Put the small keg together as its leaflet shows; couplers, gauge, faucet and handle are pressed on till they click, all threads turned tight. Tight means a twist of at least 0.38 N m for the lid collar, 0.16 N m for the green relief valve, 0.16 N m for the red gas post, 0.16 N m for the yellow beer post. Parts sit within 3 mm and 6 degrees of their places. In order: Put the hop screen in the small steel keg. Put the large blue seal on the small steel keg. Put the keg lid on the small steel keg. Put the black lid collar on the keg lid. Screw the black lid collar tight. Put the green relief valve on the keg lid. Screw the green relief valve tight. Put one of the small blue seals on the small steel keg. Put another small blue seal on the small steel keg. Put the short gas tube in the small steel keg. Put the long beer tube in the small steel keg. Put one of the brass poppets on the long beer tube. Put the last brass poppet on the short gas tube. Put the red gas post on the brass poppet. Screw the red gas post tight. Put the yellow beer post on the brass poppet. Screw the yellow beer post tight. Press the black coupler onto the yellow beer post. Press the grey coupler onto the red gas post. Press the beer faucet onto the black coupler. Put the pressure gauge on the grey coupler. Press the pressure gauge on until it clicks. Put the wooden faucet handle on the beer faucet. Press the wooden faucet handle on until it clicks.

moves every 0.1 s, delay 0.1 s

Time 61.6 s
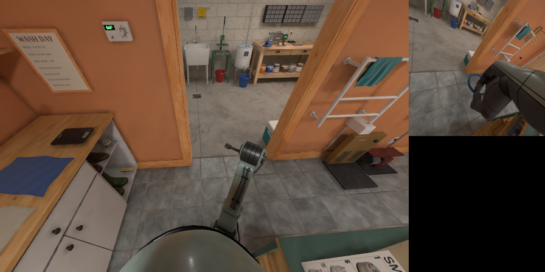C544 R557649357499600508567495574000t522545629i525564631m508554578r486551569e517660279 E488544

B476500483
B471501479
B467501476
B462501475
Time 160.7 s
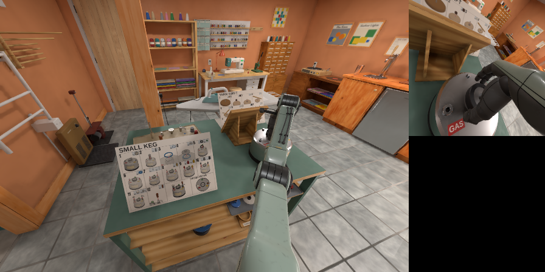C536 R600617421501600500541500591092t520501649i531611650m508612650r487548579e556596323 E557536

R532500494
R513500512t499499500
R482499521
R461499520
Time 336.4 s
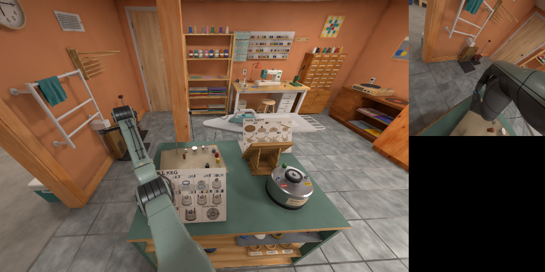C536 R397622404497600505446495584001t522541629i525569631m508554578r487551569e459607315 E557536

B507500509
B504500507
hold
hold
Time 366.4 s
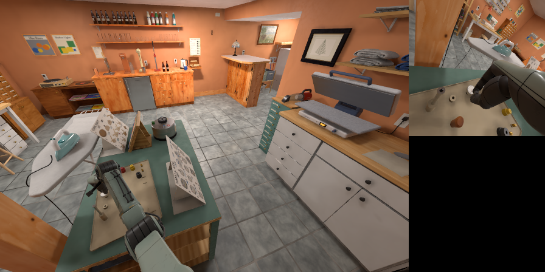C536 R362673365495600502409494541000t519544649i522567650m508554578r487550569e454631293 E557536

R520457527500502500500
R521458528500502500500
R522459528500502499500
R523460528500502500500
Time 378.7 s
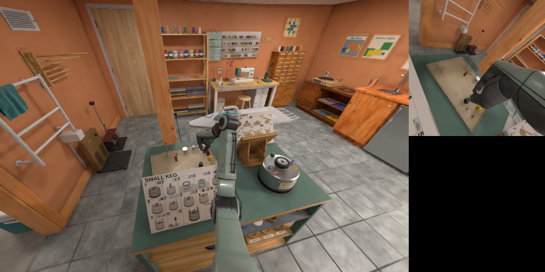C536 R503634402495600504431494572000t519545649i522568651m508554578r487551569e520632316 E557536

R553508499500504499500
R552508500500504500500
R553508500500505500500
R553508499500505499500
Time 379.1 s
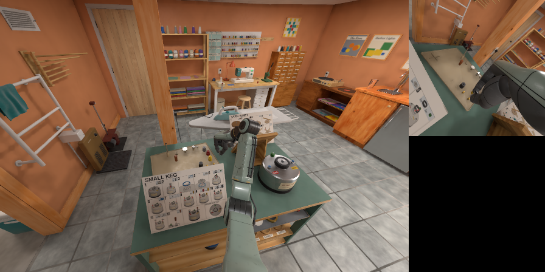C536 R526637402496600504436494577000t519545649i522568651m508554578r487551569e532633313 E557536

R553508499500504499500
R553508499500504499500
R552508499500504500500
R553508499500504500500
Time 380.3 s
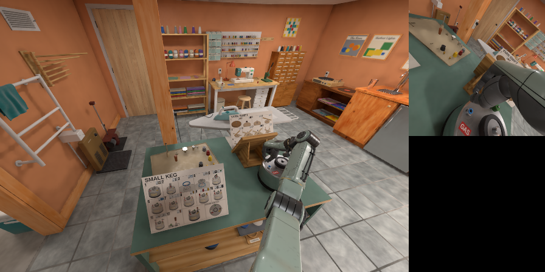C536 R597651401497600505452495587000t519545649i522568651m508554578r487551569e566617308 E557536

R517516500
R506515500501501499500
R500509501
hold
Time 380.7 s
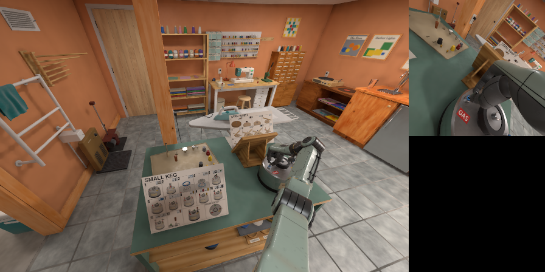C536 R604658401497600505454494588000t519545649i522568651m508554578r487551569e570612307 E557536

hold
R500500500
hold
R500500500
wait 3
R500502499
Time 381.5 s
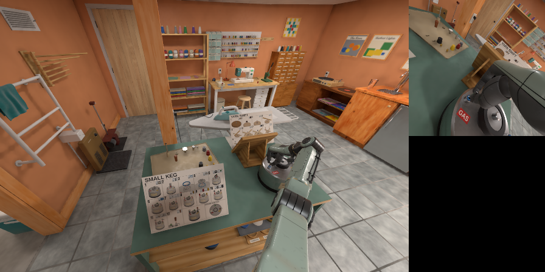C536 R604658401497600505454494588000t519545649i522568651m508554578r487551569e570612307 E557536

R500504499
R500505499
R500506499
R500506500
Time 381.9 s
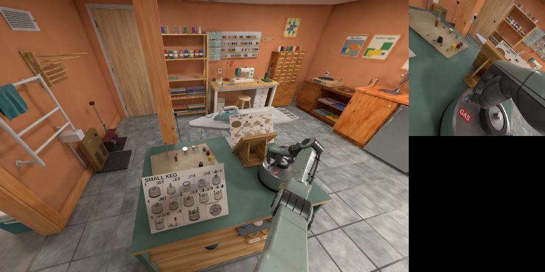C536 R604660401497600505454494588000t519545649i522568651m508554578r487551569e570613307 E557536

R500506500
R500505500
R500505500
hold
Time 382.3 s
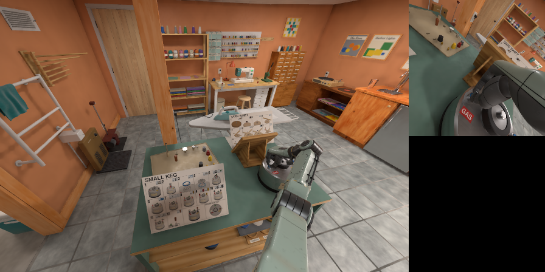C536 R604663401497600505454494588000t519545649i522568651m508554578r487551569e570613307 E557536

hold
hold
hold
Rt501503499i501496499
Rt500501500i500499500
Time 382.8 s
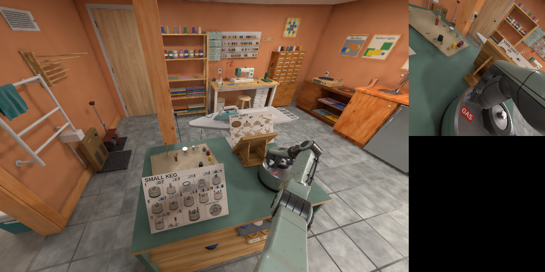C536 R604663401497600505454494588000t519544649i522568651m508554578r487551569e570613307 E557536

Rt500499500i500501500
hold
Rt500499500i500501500
hold
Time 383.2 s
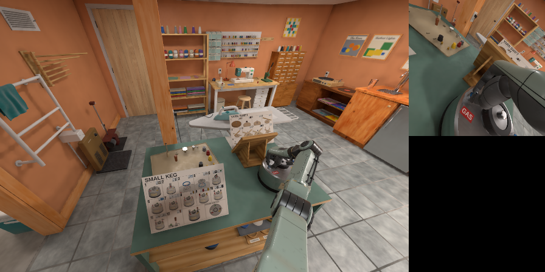C536 R604663401497600505454494588000t519543649i522569651m508554578r487551569e570613307 E557536

Rt500495500i499505500m500500501
Rt501492499i499507499m500498504r500498505
Rt500494499m500499504r500498507
Rt500498500r500498508
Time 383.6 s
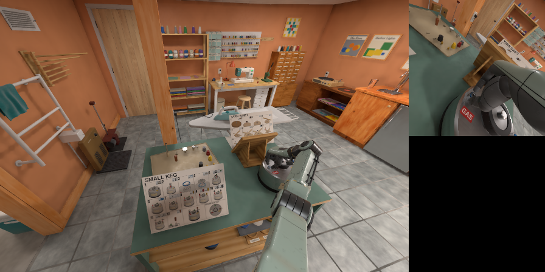C536 R604663401497600505454494588008t520537649i521574650m508553581r487550572e570613307 E557536

Rm500498505r500499505
Rm500498505r500500503
R500495500m500499504r500500502
R500486500m500501502
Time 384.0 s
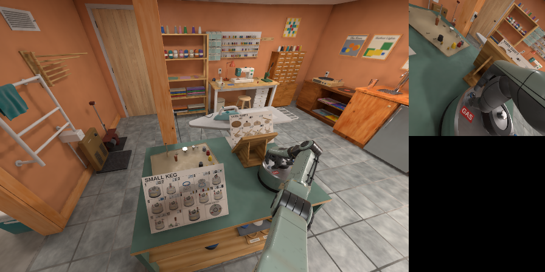C536 R604663401497600505454494588009t519536649i521577650m508551586r487549579e570613307 E557536

R500480499m500501502
R500480499m500501502
R500484500m500501502
R500487500
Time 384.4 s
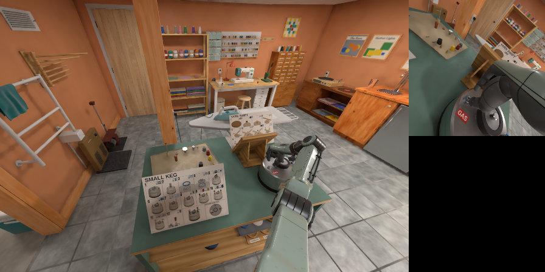C536 R604655400497600505454494589009t519536649i521577650m508552589r487548580e570613307 E557536

R500491500
hold
hold
hold
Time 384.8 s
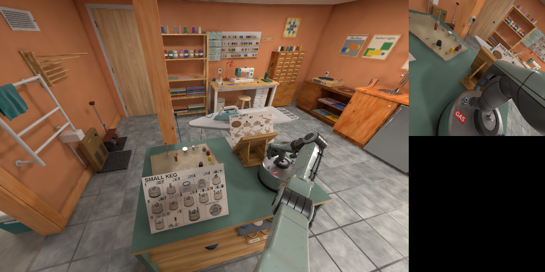C536 R604652400497600505454494588010t519536649i521577650m508552590r487548580e570611307 E557536

B499500499
B497500496
B493500491
B489500487
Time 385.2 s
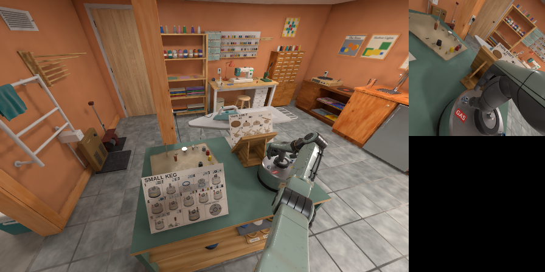C536 R604652400497600505454494588009t519536649i521577650m508552590r487548580e570611308 E557536

B485500483
B481500479
R500499499 B477501474
B474501470
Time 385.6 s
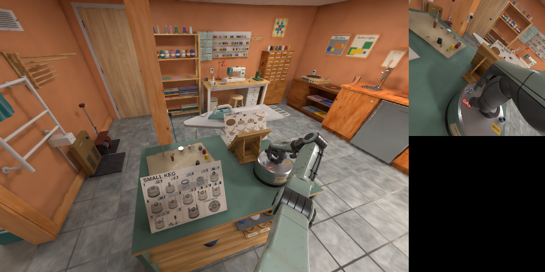C536 R604652400497600505454494588009t519536649i521577650m508552590r487548580e570611309 E557536

B471501468
B468501465
B465501460
R500500500 B461502456
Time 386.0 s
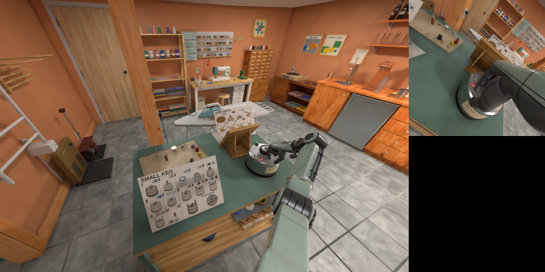C536 R604652400497600505454494588009t519536649i521577650m508552590r487548580e571611310 E557536

B458502452
B456502450
R499499499 B454502448
B451503444
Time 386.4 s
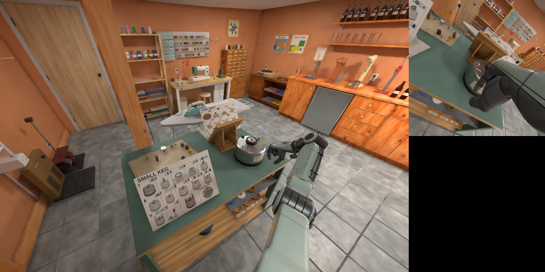C536 R604652400497600505454494588009t519536649i521577650m508552590r487548580e571611311 E557536

R500500500 B449503441
B447503441
B445503439
B444504436
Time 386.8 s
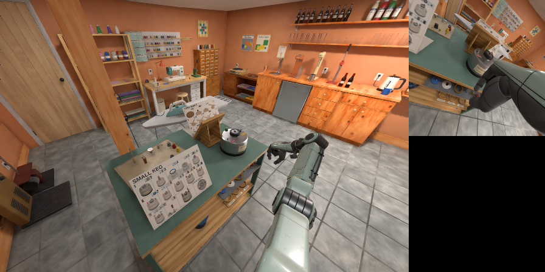C536 R604652400497600505454494588009t519536649i521577650m508552590r487548580e571611311 E557536

B443504434
B442504435
R500500500 B440504434
B440504432
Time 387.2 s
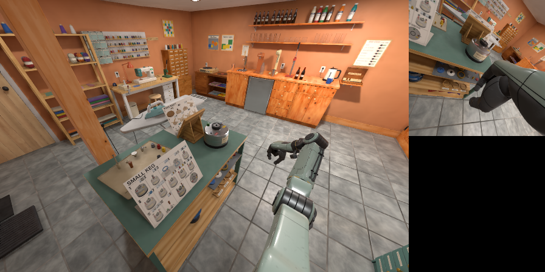C536 R604652400497600505454494588009t519536649i521577650m508552590r487548580e571611311 E557536

B440504432
B440504432
B439504431
B440505431
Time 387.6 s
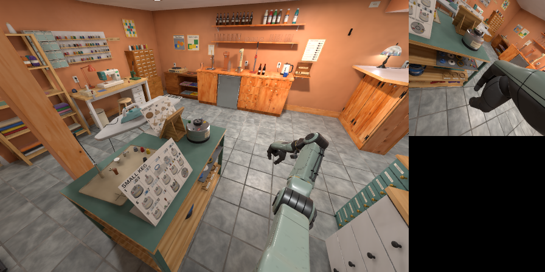C536 R604652400497600505454494588009t519536649i521577650m508552590r487548580e571611311 E557536

B441505433
B442504436
B443504438
B444504437
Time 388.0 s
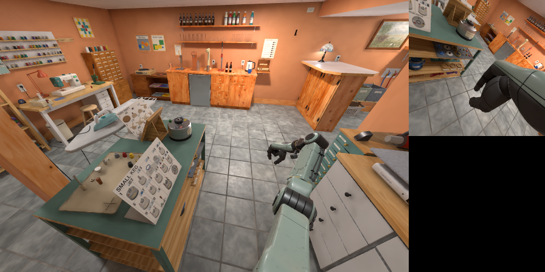C536 R604652400497600505454494588009t519536649i521577650m508552590r487548580e571611311 E557536

B445504439
B447504442
B449503445
R499500501 B452503448
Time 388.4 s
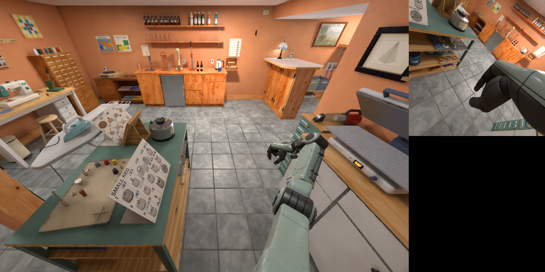C535 R604652400497600505454494588009t519536649i521577650m508552590r487548580e571611311 E557536

B454503450
B456503453
B459502458
B462502461
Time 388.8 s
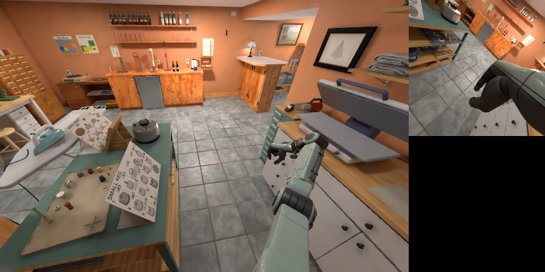C536 R604652400497600505454494588009t519536649i521577650m508552590r487548580e571611310 E557536

B465502464
R500501501 B468502468
B472501473
R500500501 B475501477
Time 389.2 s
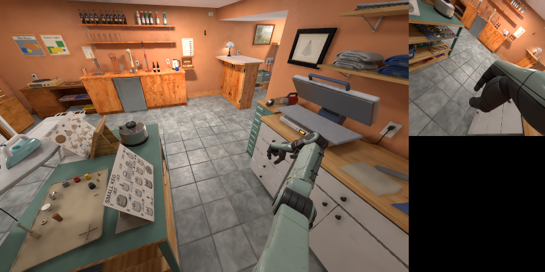C536 R604652400497600505454494588009t519536649i521577650m508552590r487548580e571611309 E557536

B478501479
B482501483
R499500501 B486500488
B489500490
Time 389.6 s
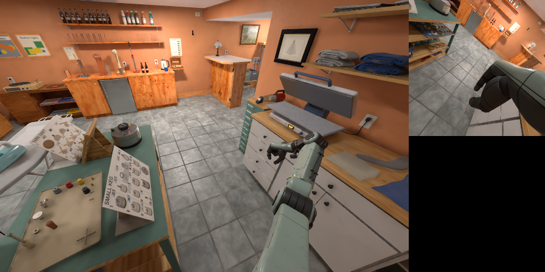C536 R604652401497600505454494589009t519536649i521577650m508552590r487548580e571611308 E557536

B492500492
hold
hold
hold
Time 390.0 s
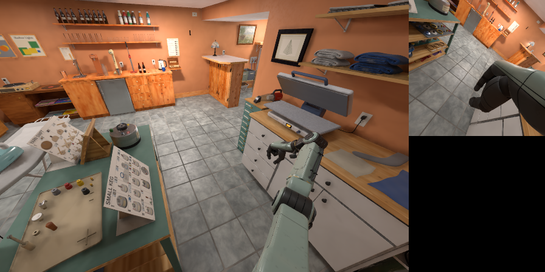C536 R604652401497600505454494588009t519536649i521577650m508552590r487548580e571611308 E557536

hold
hold
hold
hold
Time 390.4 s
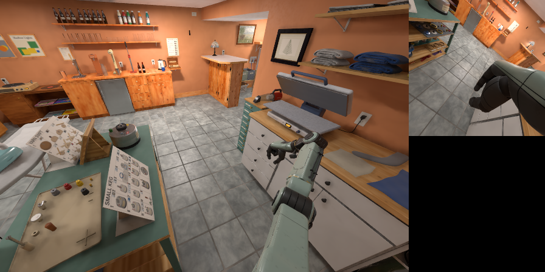C536 R604652401497600505454494588009t519536649i521577650m508552590r487548580e570611308 E557536

hold
hold
hold
hold
B499500503
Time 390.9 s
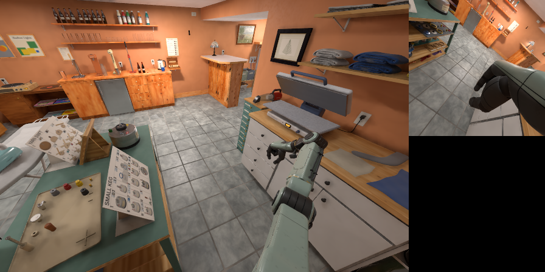C536 R604652401497600505454494588009t519536649i521577650m508552590r487548580e570611307 E557536

B498500509
B496500518
B494500528
R498499501 B492500537
